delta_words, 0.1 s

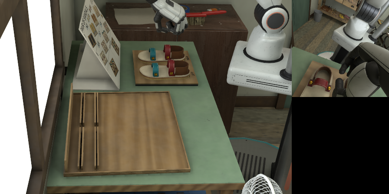R 136 772 1714, 0 98 19, 100 2 -7, 4, tips 24 48 154, 25 85 157, 9 62 106, -14 57 94, -31 55 84. Base. Camera 923, 2 54 84, 100 -4 0

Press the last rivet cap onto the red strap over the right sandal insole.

done
